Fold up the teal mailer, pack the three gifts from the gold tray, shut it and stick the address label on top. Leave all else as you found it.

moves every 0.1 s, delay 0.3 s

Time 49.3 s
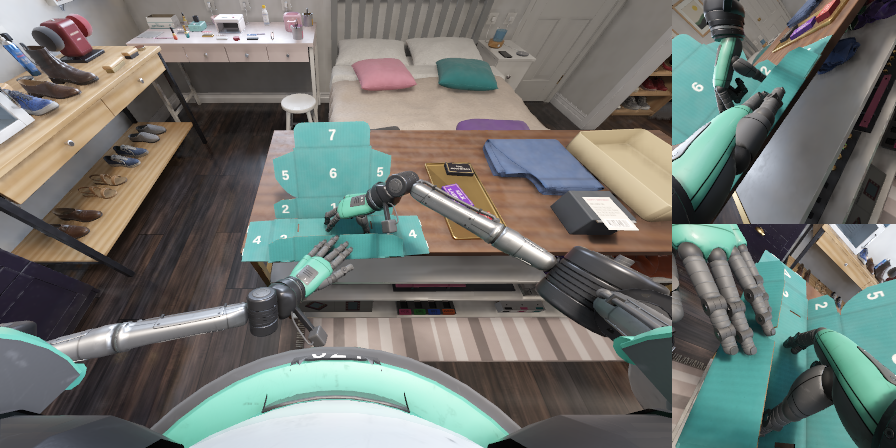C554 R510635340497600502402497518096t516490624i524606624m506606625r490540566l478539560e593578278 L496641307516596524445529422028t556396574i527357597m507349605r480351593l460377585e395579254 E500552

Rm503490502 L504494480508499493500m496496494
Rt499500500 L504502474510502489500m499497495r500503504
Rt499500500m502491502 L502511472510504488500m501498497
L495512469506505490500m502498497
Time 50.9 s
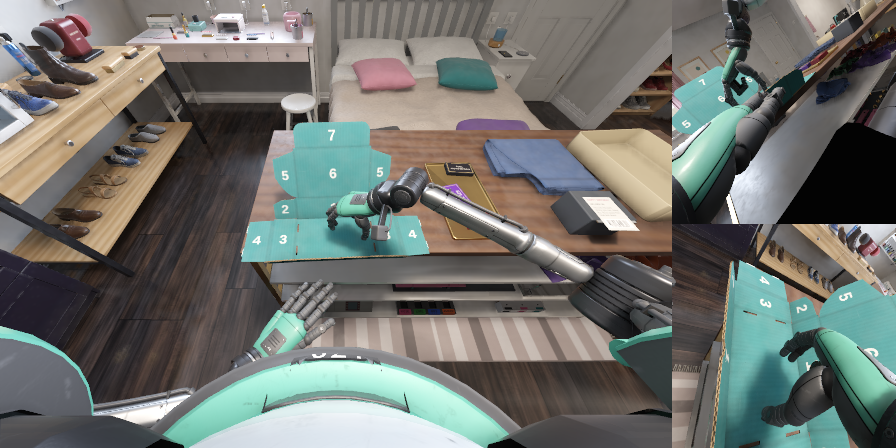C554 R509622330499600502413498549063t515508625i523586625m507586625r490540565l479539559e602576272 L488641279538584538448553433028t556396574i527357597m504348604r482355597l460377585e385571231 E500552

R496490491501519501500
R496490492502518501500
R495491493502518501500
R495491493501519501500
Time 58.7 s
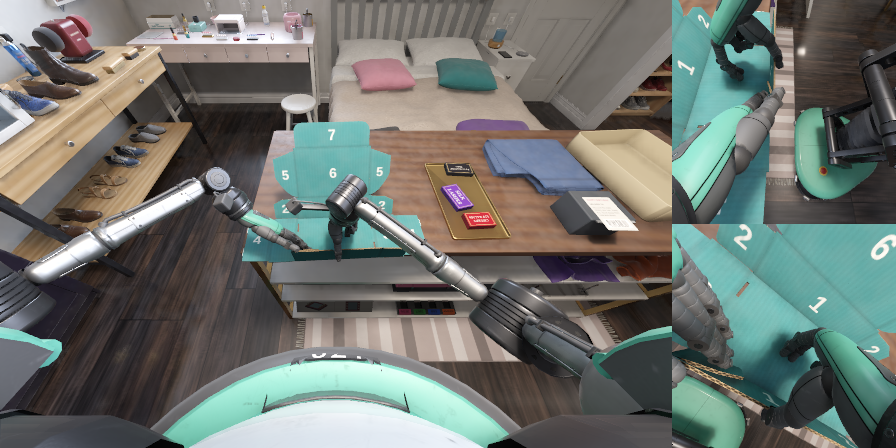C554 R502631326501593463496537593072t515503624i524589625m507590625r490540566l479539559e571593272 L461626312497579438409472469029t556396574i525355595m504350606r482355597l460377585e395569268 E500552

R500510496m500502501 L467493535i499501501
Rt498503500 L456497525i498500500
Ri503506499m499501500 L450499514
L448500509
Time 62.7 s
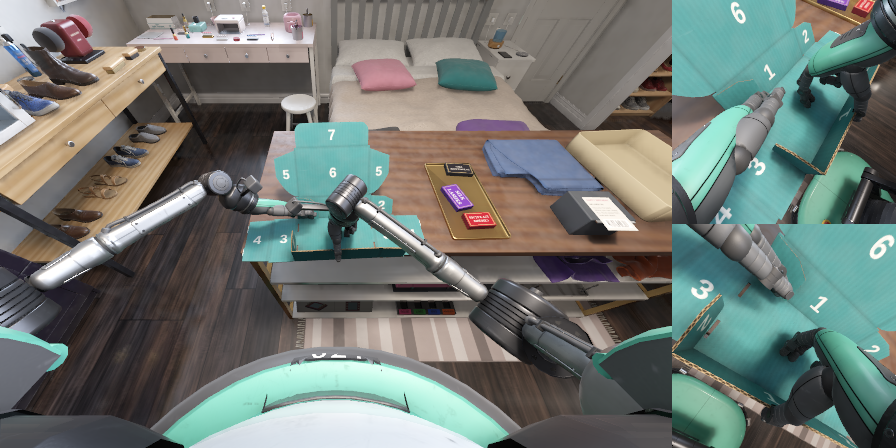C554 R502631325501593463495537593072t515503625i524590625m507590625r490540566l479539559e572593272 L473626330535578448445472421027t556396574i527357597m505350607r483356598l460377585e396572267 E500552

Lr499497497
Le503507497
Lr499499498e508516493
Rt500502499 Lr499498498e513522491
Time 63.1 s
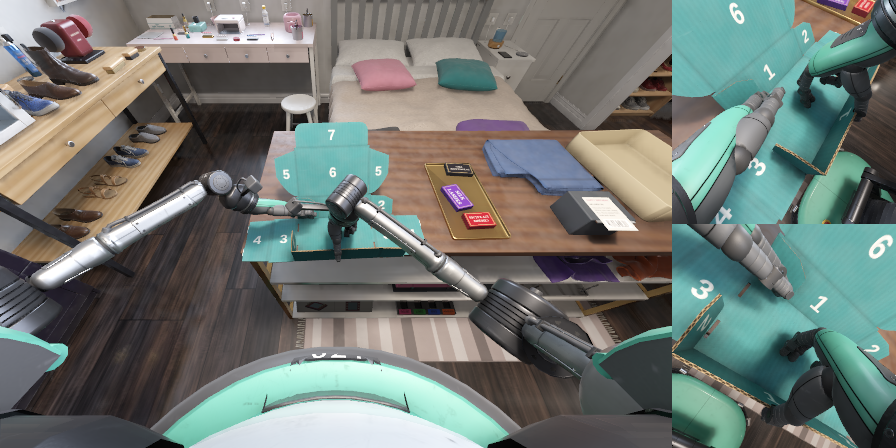C554 R502631325501593463495537593072t515503625i524590625m507590625r490540566l479539559e571593272 L473626330535578448445472421027t556396574i527357597m505350607r483356599l460377585e396572267 E500552

Lr499499499e515523490
L500501501r499498497e518523490
Lr499498497e520522491
L500500502r499498497e522521492
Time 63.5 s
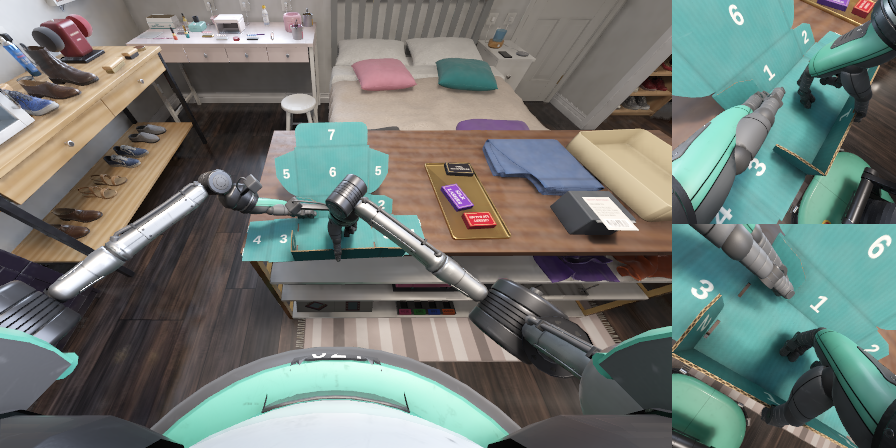C554 R502631325501593463495537593071t515504624i524590625m507590625r490540566l479539559e571593272 L473626330535578448445473421028t556396574i527357597m505350606r483356599l460377585e401580263 E500552

Le525521492
Rt500501501 L501498490r499497495e516517485
L500494470r499496494e496509472
Rt500501501 L497490460502501500500
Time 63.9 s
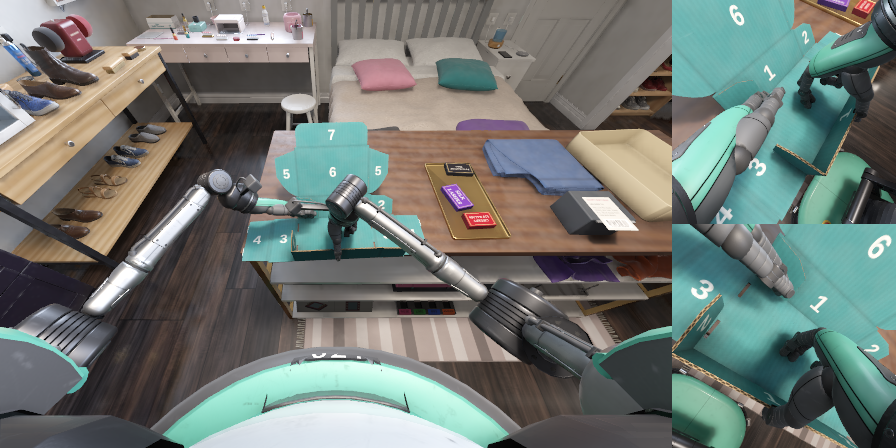C554 R502631325501593463495537593071t515504624i524590625m507590625r490540566l479539559e572593272 L472626330535578448445473421028t556396574i527357597m505350606r483357600l460377585e408587260 E500552

L493487465506502501500m500496495r500497496
L490486477510504501500r500499498
L486486488513506501500
L483487494515506501500
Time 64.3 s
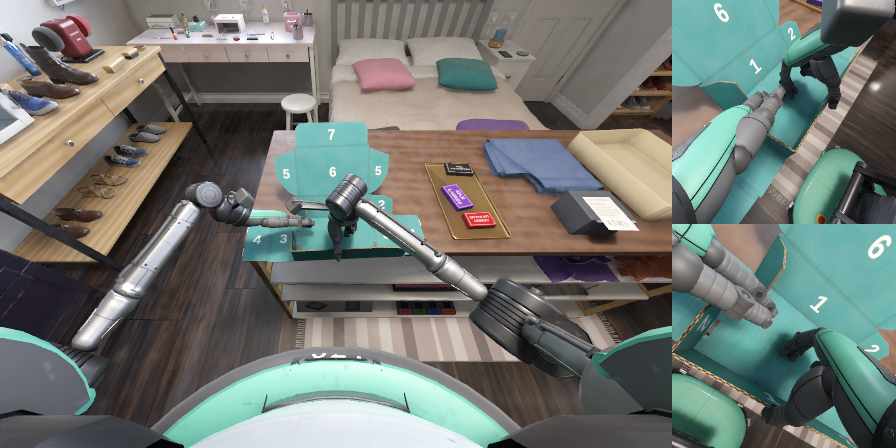C554 R502631325501593463495537593072t515504625i524590625m507590625r490540566l479539559e572593272 L471622316533581452444476420028t556396574i527357597m505350606r482356599l460377585e406591246 E500552

L482489495515507501500m500500499
L479496490515504501500
L475504484516500501500e490487450
L473511477516497500500m500496495e498487437
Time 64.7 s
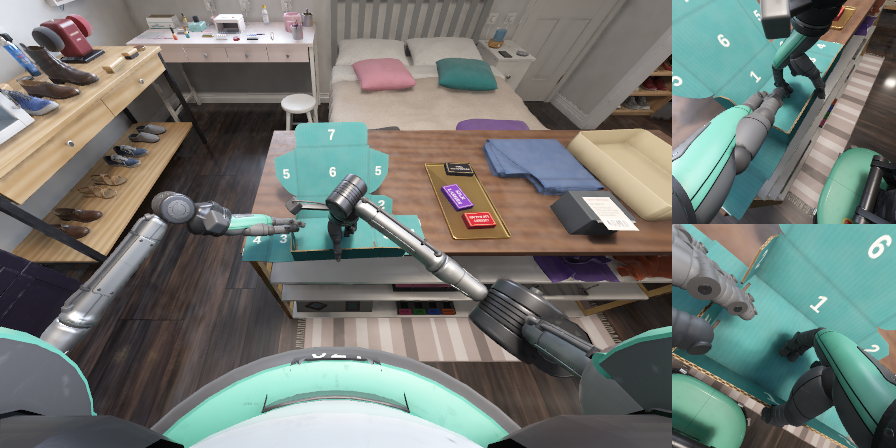C554 R502631325501593463495537593072t515504625i524590625m507590625r490540566l479539559e571593272 L464616312528591468438492422028t556396574i527357597m505349606r482358601l460377585e398586235 E500552

Rt500502500 L471517474516495500500e508486431
L470523474516495500500e518486432
L472526475516495500500
L476532477516494501500m500496495
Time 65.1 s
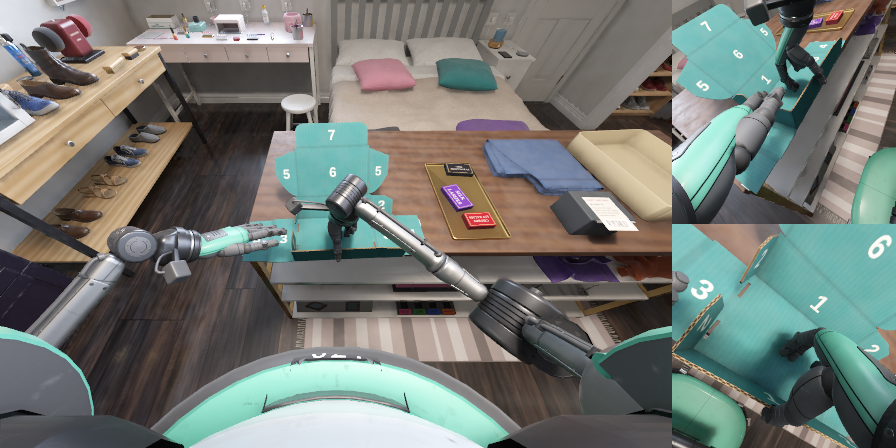C554 R502631325501593463495537593072t515504625i524590625m507590625r490540566l479539559e572593272 L453620304528596493440512421027t556396574i527357597m505351607r482358601l460377585e397580210 E500552

L482540479515494502500
Rt500501499 L489546481513494501500
L495550484512495501500
L498548491511496501500
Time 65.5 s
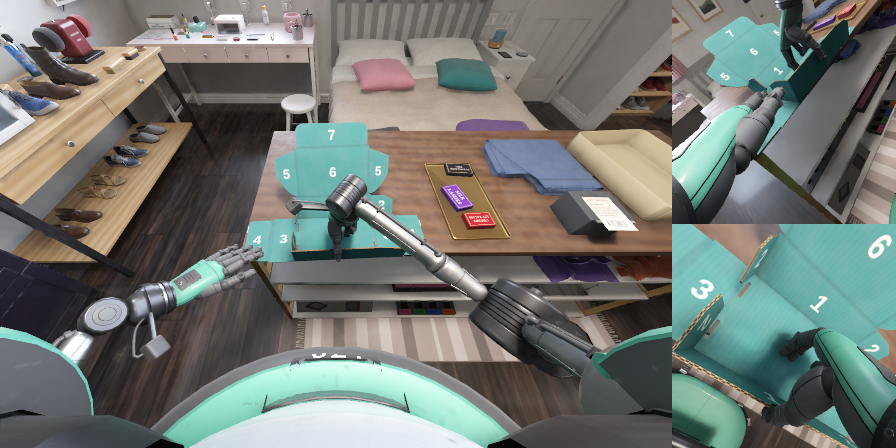C554 R502631326501593463495537593071t515504625i524590625m507590625r490540566l479539559e571593272 L442634294527594519447531421028t556396574i527357597m505350606r482358601l460377585e410575187 E500552

L499542500508496501500
Rt499500500 L500530510505498501500
Rt499500501 L500515520
L498505525500500501500
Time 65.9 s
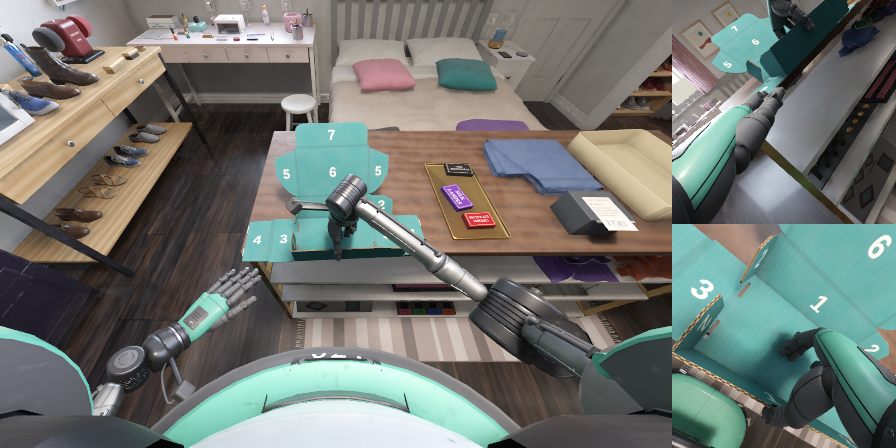C554 R502631326501593463495537593071t515505624i524590625m507590625r490540566l479539559e571593272 L440654290524590536453543423028t556396574i527357597m505349606r482358601l460377585e425582184 E500552

Rt500500501 L497501527
L497498519
L495495505500502500500
L494489499500503500500
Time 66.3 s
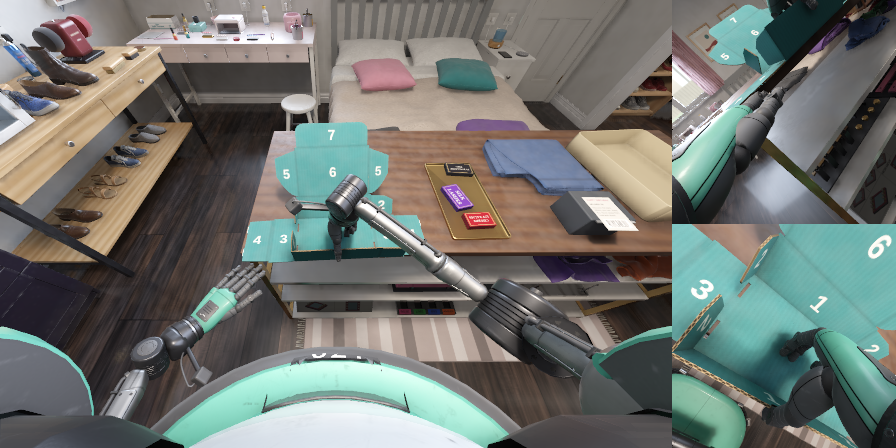C554 R502631325501593463495537593072t515503624i524590625m507590625r490540566l479539559e572593272 L439658298523590538453544423028t556396574i527357597m505349606r482358601l460377585e426587189 E500552

L494482502500504500500
Rt500502500 L492477508499508501500
L490474513498513502500
Ri500504500 L490473517498516502500
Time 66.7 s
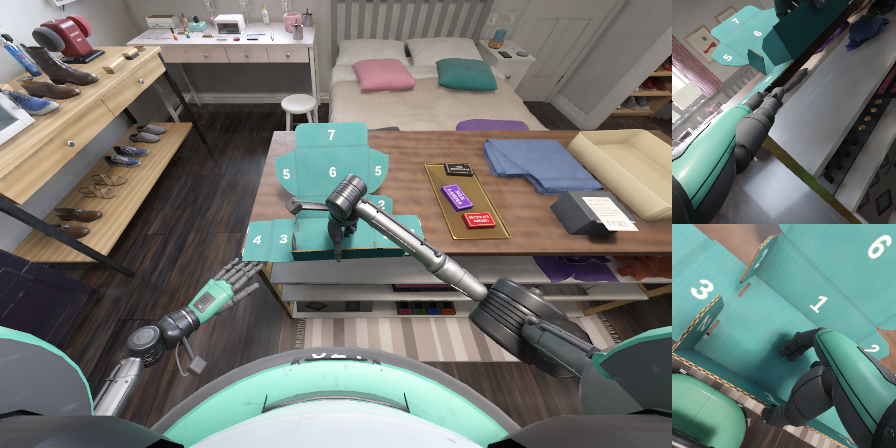C554 R502631326501593463495537593072t515503625i524590625m507590625r490540566l479539559e571593272 L437653302524590537450544426028t556396574i527357597m505350606r482358601l460377585e420587192 E500552

L493474518498517501500m499496494
L495475518498517501500m499495493
Rt501502500i501504500 L498476520498516501500i498500500m499495492
L501477522499516501500m499494492
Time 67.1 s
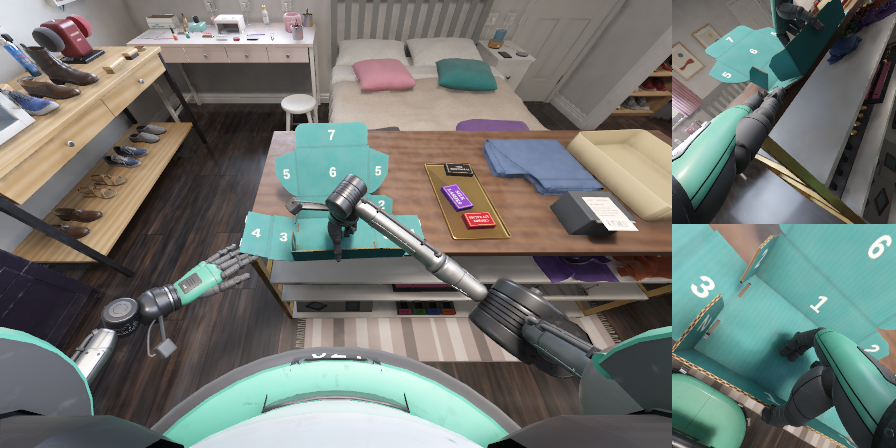C554 R502631325501593463495537593072t515503624i523590625m507590625r490540566l479539559e572593272 L434642307529591528433541438027t556396574i529358598m505351607r482358601l460377585e407584201 E500552

L503478524499516501500m500494491
Ri501502500 L504480525498516501500m500494490
Rt499500500 L507481526498515501500m500493489
Rt498500500i501499501 L511482527499515500500i491500501m501493488
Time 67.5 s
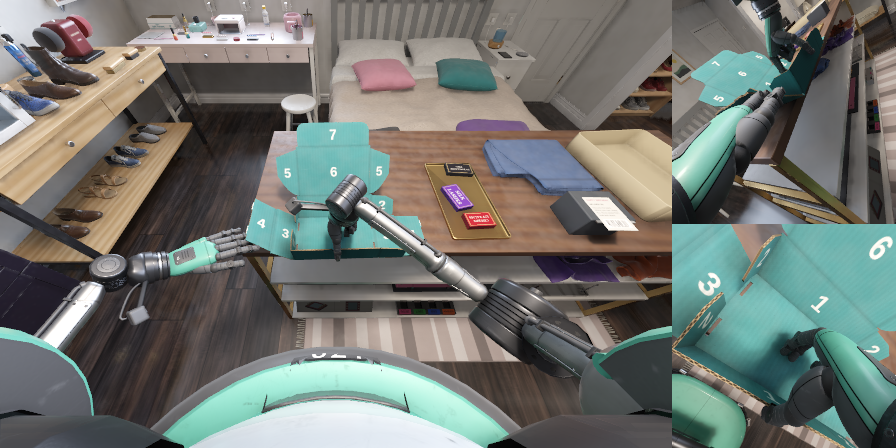C554 R502631326501593463495537593072t516505624i524592625m507590625r490540566l479539559e572593272 L434634314532593520419538454027t556396574i531358598m504351607r482358601l460377585e399583213 E500552

Rt497500500 L516484527500516500500i490500501m501492488
Rt496500499i500496501 L522486528499516500500i491499500m501494492
Ri500495501 L529490528499516500500i501499499
Rt495500500 L526493522500512500500m500498499
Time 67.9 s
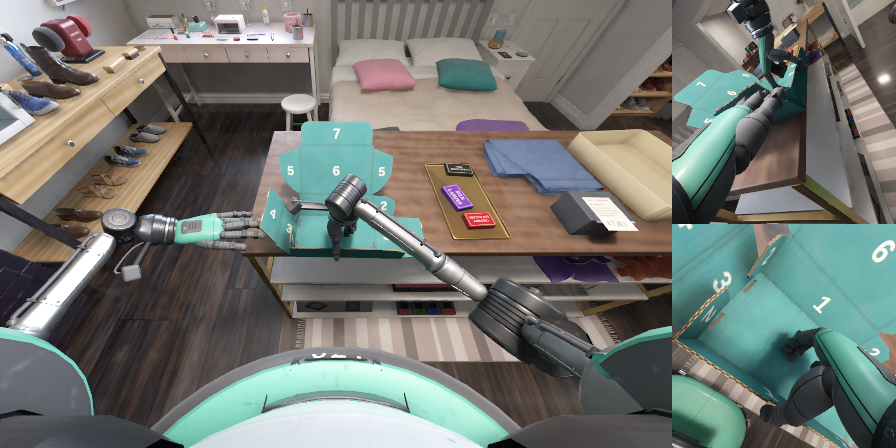C554 R502631326501593464495536593073t518504625i524594625m507590625r490540566l479539559e572593272 L439625325533594509409534478030t556396574i525357597m504346598r482358601l460377585e395582237 E500552

Ri500495501 L514496510500506500500i503500500m500499501
Ri500494501 L504499502m500500502
Rt496502500 Lm500501502
Ri500493501 Lm500503503
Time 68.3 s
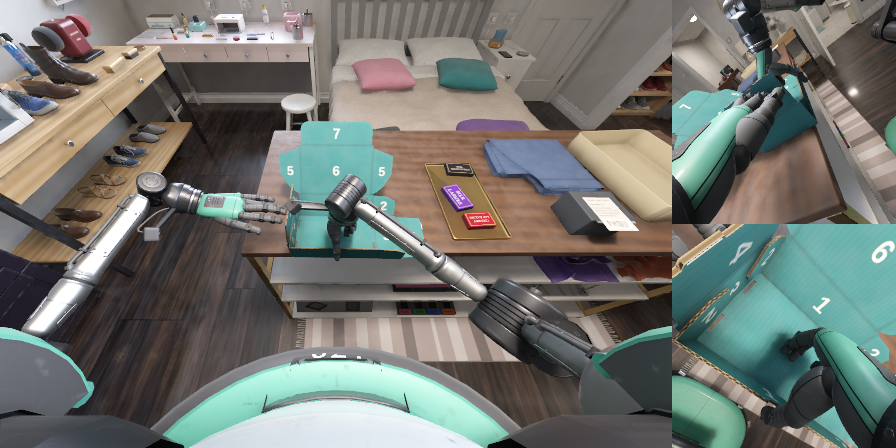C554 R502631326501593464495536593074t516503624i524593625m507590625r490540566l479539559e571593271 L448622333534594502406534495032t556396574i526356597m505343595r482358601l460377585e399584252 E500552

Ri500492501 Lm500503503
Rt497502500 Lm500503504
Ri500491501 L501500500m500500502
L501500500500500500500
Rt497503500i500490501 L501500500m500499499
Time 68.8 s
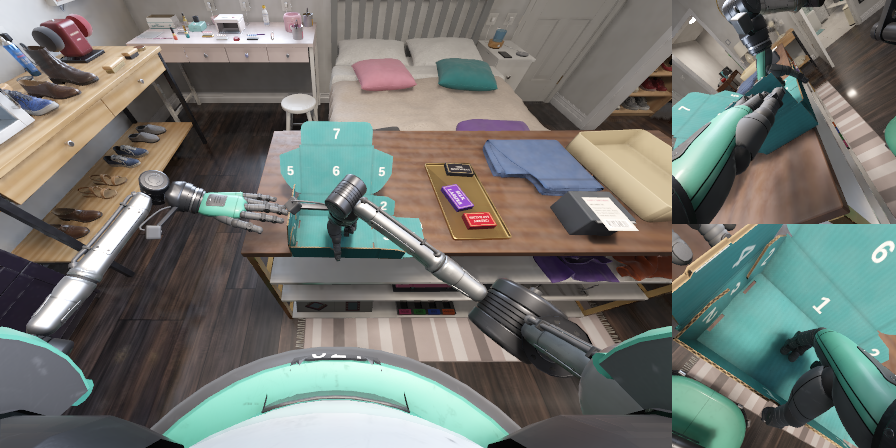C554 R502631326501593464495536593074t515503624i524593625m507590625r490540566l479539559e571593272 L448622333534594502406534495030t556396574i526356597m505345599r482358601l460377585e400584252 E500552

Ri500490501 Lm500501501
hold
L498499500499499500500m499501501
Rm500500501 L486497496494496501500m499501501
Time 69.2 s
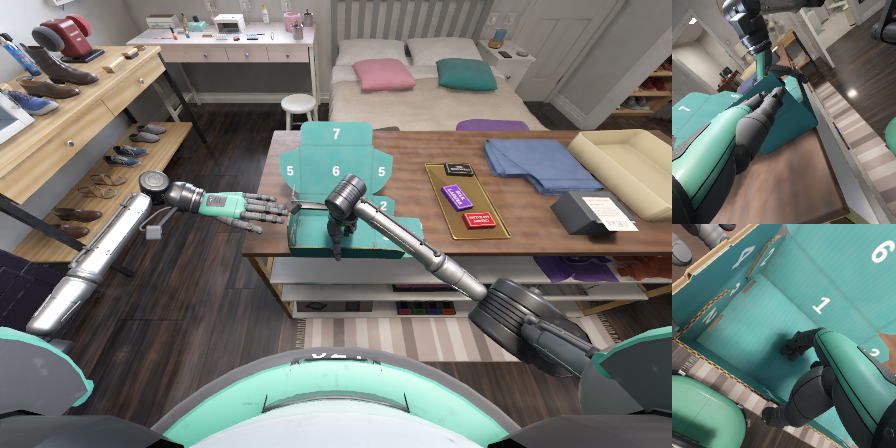C554 R502631326501593464495536593072t514503624i524590625m507590625r490540566l479539559e571593272 L448622332534594502406535495030t556396574i526356597m505345601r482358601l460377585e400584252 E500552

Rt498503500i500499500 L474494492489492502500
Rt499503500i500501500 L469493491486490503500
Rt499502500i500502500 L470493492486489502500
Ri500503500m500500502 L475495494486489500500
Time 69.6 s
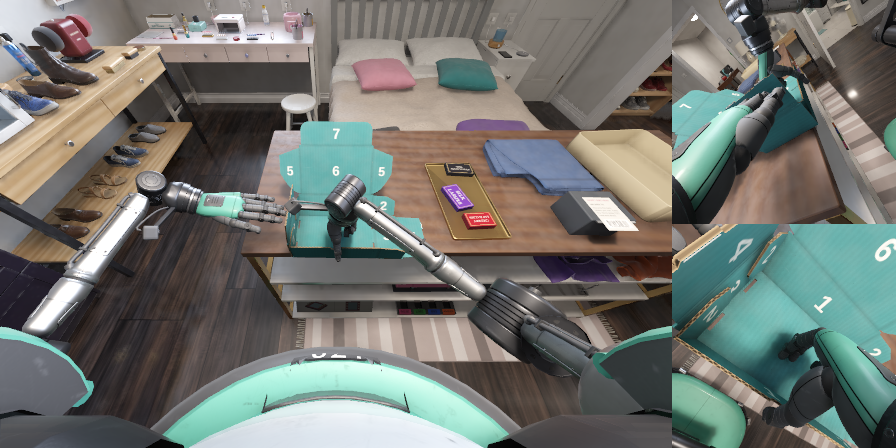C554 R502631325502593463495537593068t514504624i524584626m507590624r490540566l479539559e571592272 L444621331534594498406533489030t556396574i526356597m504347602r482358601l460377585e397582250 E500552

Ri500504500 L481498496487489498500m501500500
Rt499501500i499505499 L486501497488489497500
Ri499507499 L489502498488488496500e495496495
Ri499508500m499499503 L491502499488488496500
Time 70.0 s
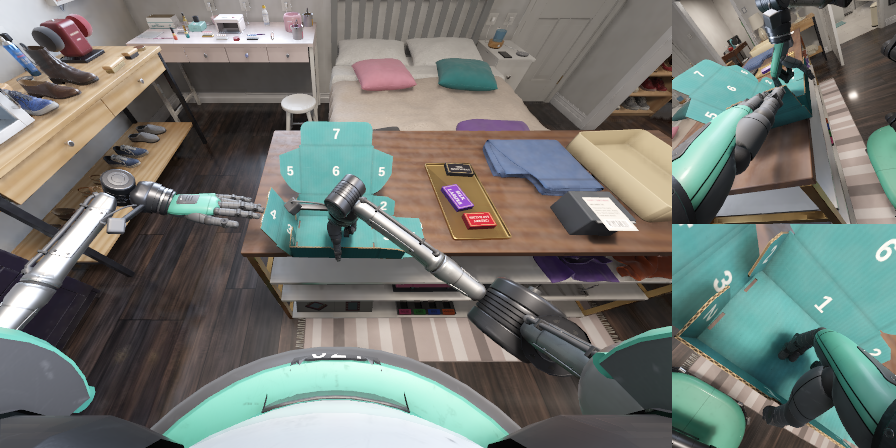C554 R502631325502593463495537593068t514505624i524584626m507590624r490540566l479539559e571592272 L433618327534593485409528470029t556396574i526356597m504347602r482358601l460377585e393579248 E500552

Rt500501501i500507500 L493501500488488496500
Ri500508500 L493500501489488495500
Rt500500501m500500502 L494501502489488495500
Ri501509499m500501502 L495501503488488495500
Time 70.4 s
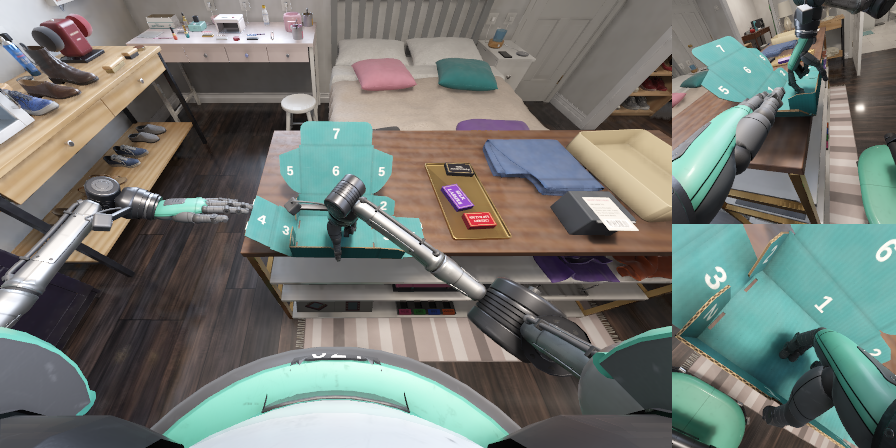C554 R502631325502593463495537593068t514505624i523586626m506590625r490540566l479539559e571592272 L427618326544586475419526447029t556396574i526356597m505347602r482358601l460377585e391577245 E500552

Rt500501500i501510499 L496500504488488496500
Rt500501499 L498500506489488496500
Ri501510499m500502502 L500501507489488495500
Ri501511499m500502501 L502503509490488493500
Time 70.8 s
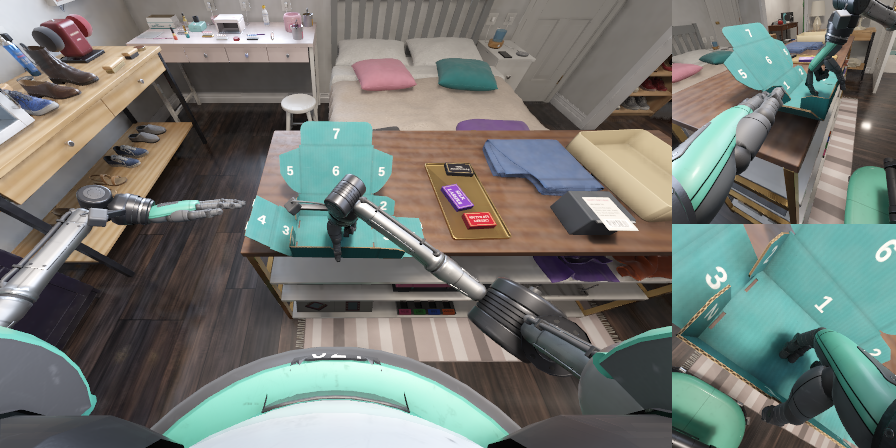C554 R502631325502593463494537593069t515504625i523586626m506589626r490540566l479539559e571592272 L425618326554578470431522431029t556396574i526356597m505347602r482358601l460377585e391577244 E500552

L503505512492487492500
Ri501511499 L505507514492487491500
Ri501512499m500503501 L507507515492487491500
L509507516492487491500
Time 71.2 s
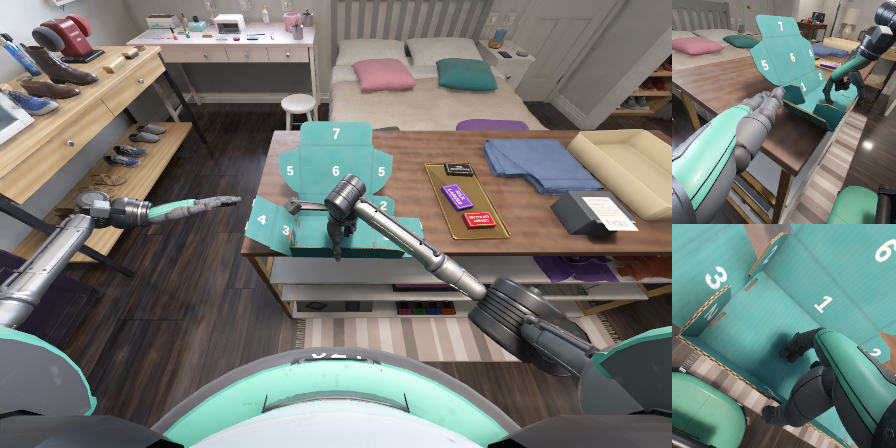C554 R502631325502593463494537593069t515504624i523587626m506589626r490540566l479539559e571593272 L426618329568567470449514415029t556396574i526356597m505347602r482358601l460377585e393579244 E500552

Rt499500500 L509507517493487491500
Ri502512498 L509506518493488491500
Ri502512498 L509505519492488491500
Rt500499500i502513498 L510505520492487491500
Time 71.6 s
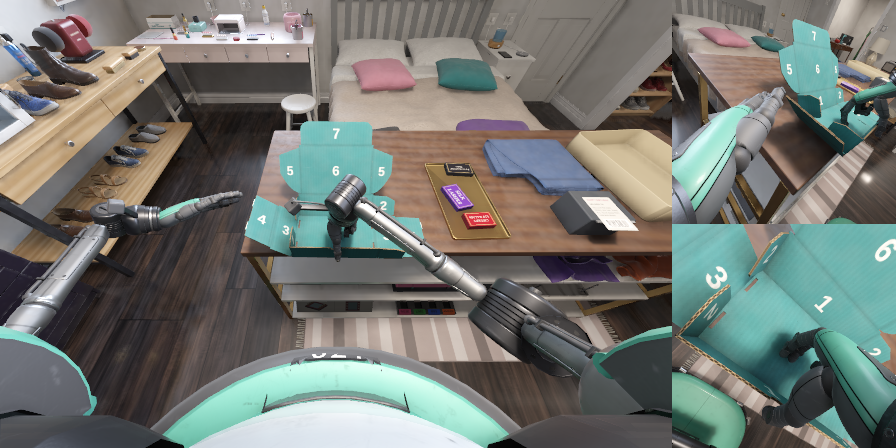C554 R502631325502593463494537593070t515504624i523588626m506590626r490540566l479539559e571593272 L429621336582553478468509406029t556396574i526356597m505347602r482358601l460377585e397584245 E500552

L509505519493488492500
L505504512496492496500
L502502505498497499500
Ri502514498
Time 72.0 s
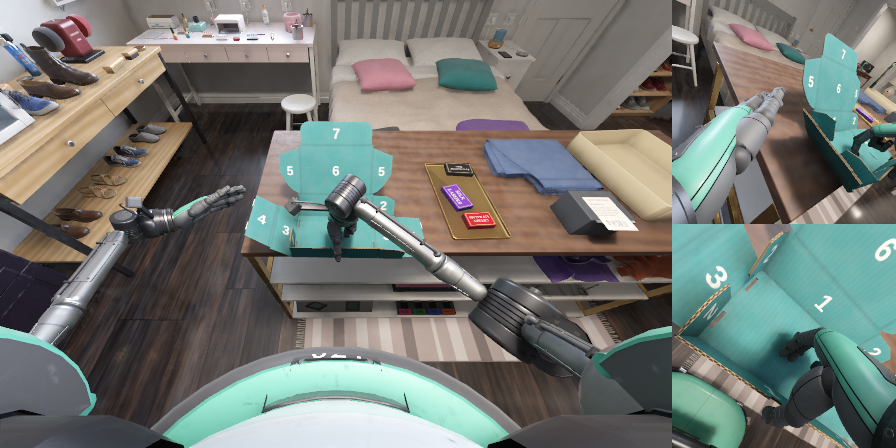C554 R502631325502593463495537593071t515504624i524588625m506590625r490540566l479539559e571593272 L433622344592538489487501401029t556396574i526356597m505347602r482358601l460377585e402587247 E500552

Rt499501500
hold
hold
hold
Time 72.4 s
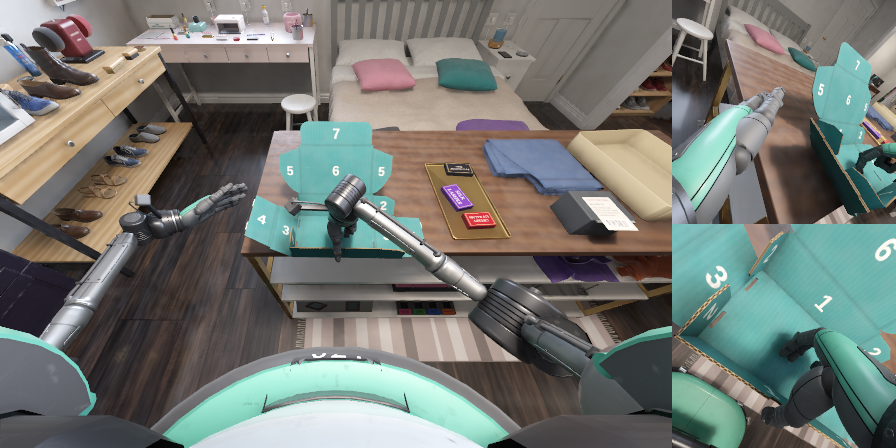C554 R502631325502593463495537593072t515503624i524589625m506590625r490540566l479539559e571593272 L434623346593536492492498400029t556396574i526356597m505347602r482358601l460377585e402588247 E500552

Ri501512499
Ri501511499m500503500
Ri501510499
hold
Rt500501501i501509499
Lt503502501i500502502r500499498
Ri501508500 Lt518518511i499510510m500506506r500505504l500502502
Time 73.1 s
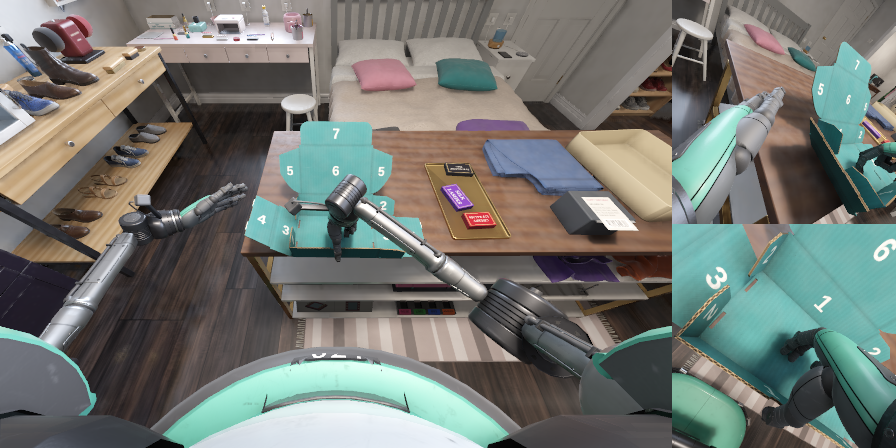C554 R502631325501593463495537593073t515503624i524592625m506591626r490540566l479539559e571593272 L434623346593536492492499400029t556396574i526356597m505347602r482358601l460377585e402588247 E500552

Ri501508499 Lt521546529i499521519m501517514r502546520l502522515
Ri501507499m500501499 Lt502575544i498530522m502534520r505588501l511563514
Rt500502500 Lt459591541i498529518m502537517r507591464l517579485
Ri501507499 Lt444574524i499518510m501527509r506555446l514559462
Rm500499500 Li499509504m500515504r503516460l510524463
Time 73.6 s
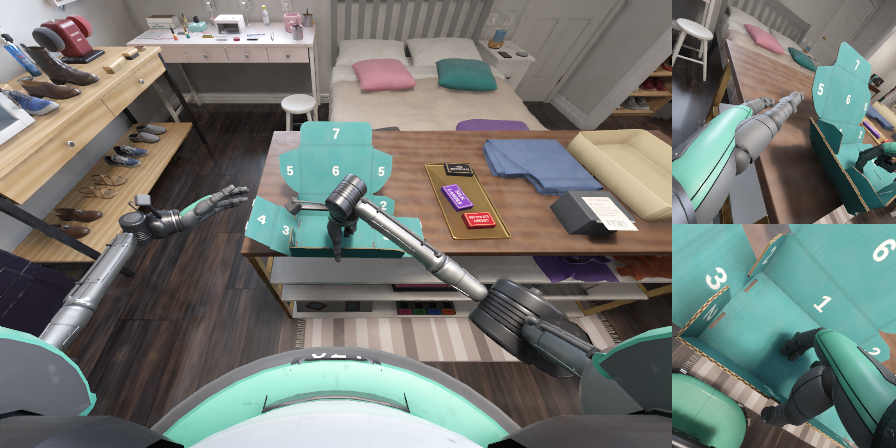C554 R502631325501593463495537593074t515503625i524592625m506591626r490540566l479539559e572593272 L434623346593536492492499400051t577435600i525375614m506364616r484404622l464402601e402588247 E500552

Ri501506499m500498500 Lt476520497i500503501m500506501l505503483
Ri501506500 Lt489509497r500501495l502500494
Rt499502499 L508503509501500500500l501500496
Ri500505500 L522507523502500499500r500500499
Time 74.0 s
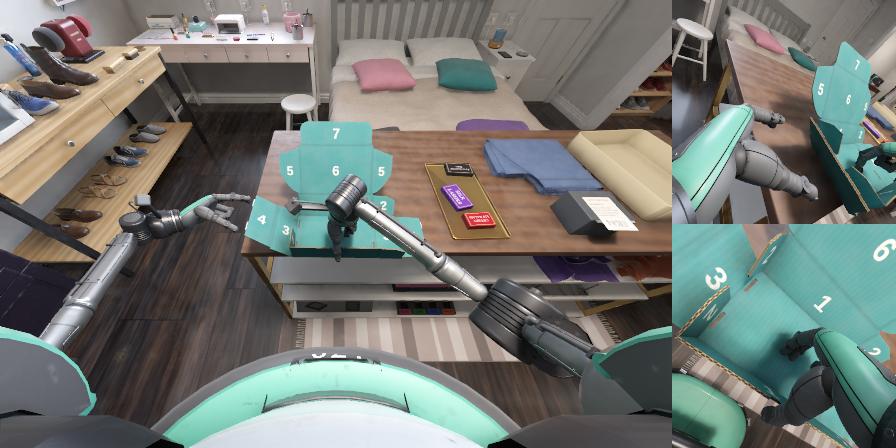C554 R502631325501593463495537593073t515503625i524592625m506591625r490540566l479539559e572593272 L434623346593536492492499400096t521508625i524395625m506392625r490460568l478461564e402588247 E500552

L533508531502501498500
L538507531e521503530
Ri500505500 L540505523499501499500e517502521
L541501512497502499500
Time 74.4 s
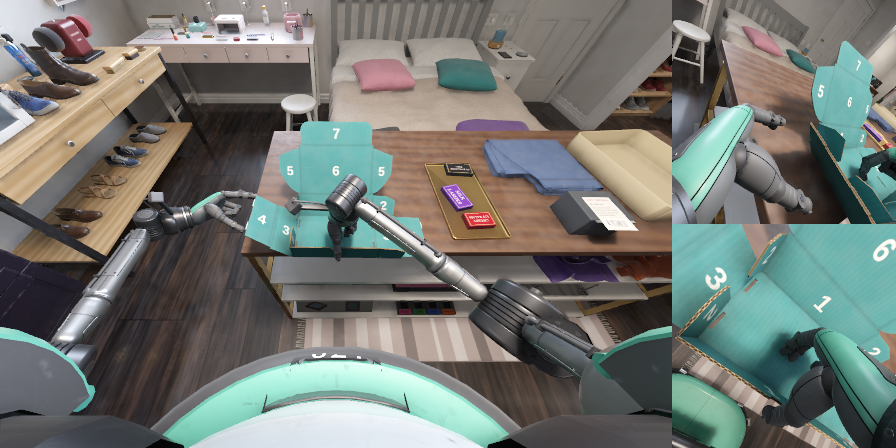C554 R502631325501593463495537593071t515505624i524591625m506590625r490540566l479539559e572593272 L442625354594534492491501400096t515512623i524397625m506393625r490460566l479461560e408590255 E500552

Ri501505500 L540497504494504499500
L538495502492507498500
Rt500500501 L533495501490509498500
L526495497488509498500t500499501
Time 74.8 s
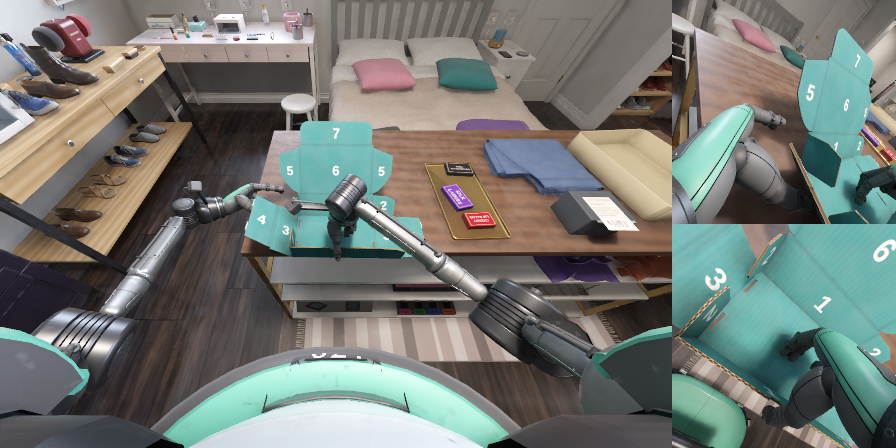C554 R502631325501593463495537593071t515505624i524591625m506590625r490540566l479539559e572593272 L460625360594532487487497401096t515513623i524397625m507393625r490460566l479461560e414590262 E500552

Ri500504500 L519494492488506499500i500497499
L511493487488501500500
L506493485489497500500i500496499
L505495484489495501500t502499500
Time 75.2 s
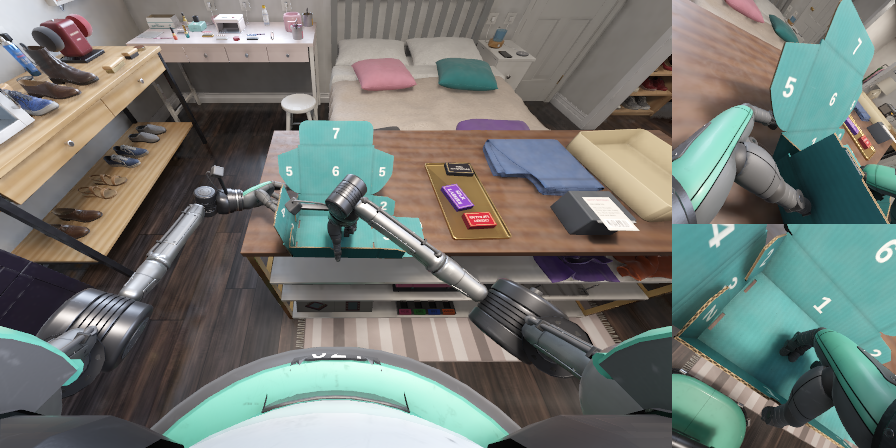C554 R502631325501593463495537593072t515503624i524590625m506590625r490540566l479539559e572593272 L471623358592526472476483404096t514513623i524397625m507393625r490460566l479461560e417589267 E500552

L505496486490492500500
L507497489492487499500t503499501e483500475
Ri501504500 L508499491495483499500
L510501492500482499500i500501501
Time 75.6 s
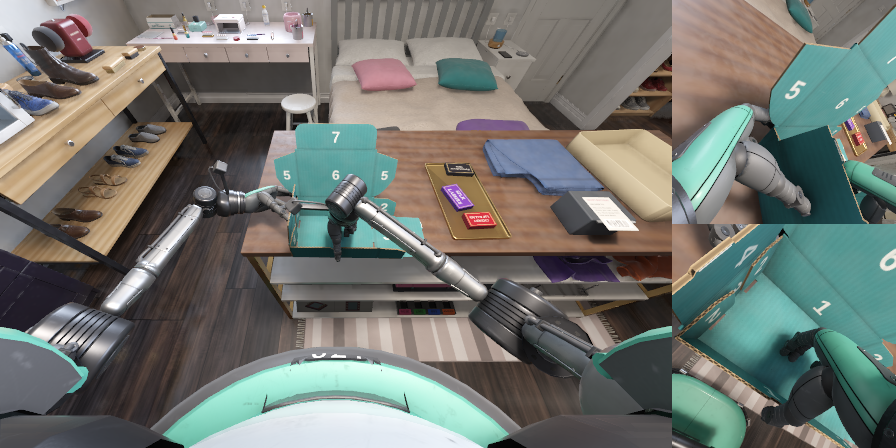C554 R502631325501593463495537593072t515503625i524590625m506590625r490540566l479539559e572593272 L474620351594521474482466408096t514513622i524392623m507393625r490460566l479461560e411590259 E500552

Rt499502500 L510503493506485499500i500502501
L509506493511489499500t501497501i500504501
Ri501503500 L508508495512496500500i500504502
L507508497510505501500i500504502
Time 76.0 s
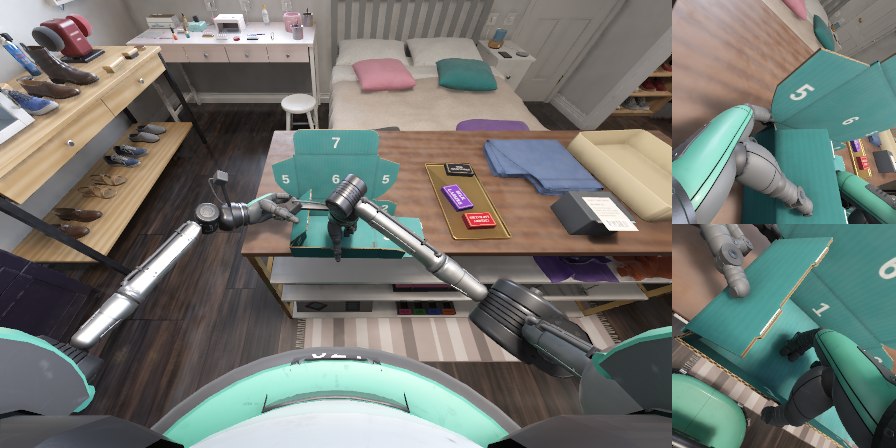C554 R502631325501593463495537593072t515503625i524590625m506590625r490540566l479539559e572593272 L477620349598519496503465406096t517514623i524391623m507393625r490460566l479461560e406591247 E500552

L505508500507512501500t496498500i500506502
L504507501505516501500t494500500i501505502
L504505500503515500500t492499500
Lt491499500i501503501
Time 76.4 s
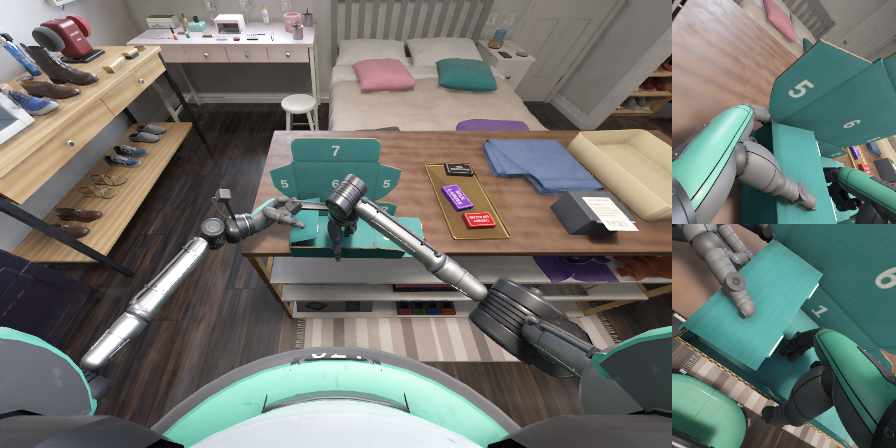C554 R502631325501593463495537593072t515504625i524590625m506590625r490540566l479539559e572593272 L478622347598519497502477403096t522511624i523391623m507393625r490460566l479461560e410594244 E500552

L503503498501503501500t490500499i500503501
hold
Lt490501499
Ri500503500 Lt490501499
